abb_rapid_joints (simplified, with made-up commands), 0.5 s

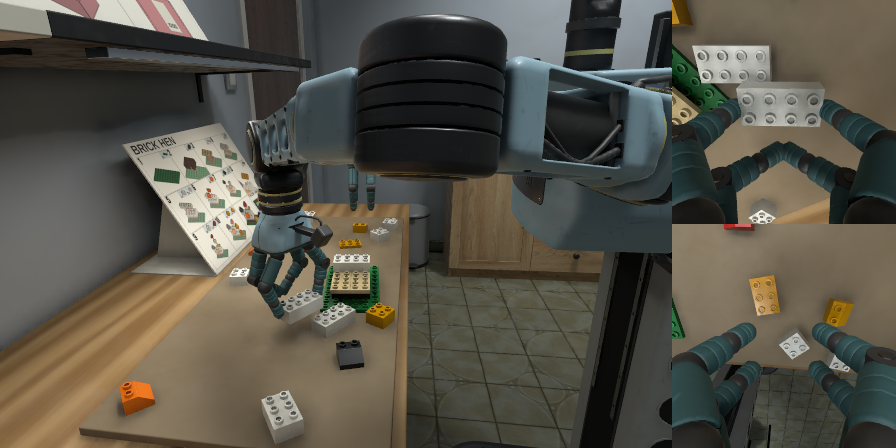R joints 108 56 -101 120 -80 88 -33, 406 -186 910, 0 1 -100, 12 -99 -1, 44, tips 19 -30 131, 19 30 131, -19 30 130, -19 -29 131. L joints 107 44 -111 104 -80 79 113, 468 173 864, 0 0 -100, 56 83 0, 56, tips 19 33 130, 19 -39 131, -19 -5 123, -19 4 122. Torso joints 598. Base. Camera 285 691 1157, 19 -93 -32, -98 -19 -4
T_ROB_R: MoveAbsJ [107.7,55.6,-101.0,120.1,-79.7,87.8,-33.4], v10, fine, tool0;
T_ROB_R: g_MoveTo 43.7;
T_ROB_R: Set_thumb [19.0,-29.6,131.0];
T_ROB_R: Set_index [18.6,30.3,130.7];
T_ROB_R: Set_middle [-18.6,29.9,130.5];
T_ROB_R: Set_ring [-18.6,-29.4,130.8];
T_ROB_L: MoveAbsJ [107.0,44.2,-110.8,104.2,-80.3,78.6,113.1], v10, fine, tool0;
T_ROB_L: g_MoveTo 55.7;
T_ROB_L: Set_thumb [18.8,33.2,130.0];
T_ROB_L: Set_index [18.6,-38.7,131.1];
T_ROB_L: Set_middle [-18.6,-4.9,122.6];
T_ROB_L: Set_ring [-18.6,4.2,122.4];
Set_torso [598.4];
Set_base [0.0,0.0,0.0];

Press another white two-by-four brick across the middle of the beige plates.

T_ROB_R: MoveAbsJ [107.9,59.7,-101.5,120.2,-80.3,89.1,-37.3], v60, fine, tool0;
T_ROB_R: Set_index [18.6,30.2,130.8];
T_ROB_R: Set_middle [-18.6,29.8,130.5];
T_ROB_R: Set_ring [-18.6,-30.1,130.9];
T_ROB_L: MoveAbsJ [106.8,43.6,-107.5,107.7,-79.8,80.9,56.5], v60, fine, tool0;
T_ROB_L: g_MoveTo 40.7;
T_ROB_L: Set_thumb [18.7,-15.1,104.6];
T_ROB_L: Set_index [18.6,28.3,83.6];
T_ROB_L: Set_middle [-18.6,27.1,94.9];
T_ROB_L: Set_ring [-18.6,-26.6,94.4];
Set_torso [597.6];
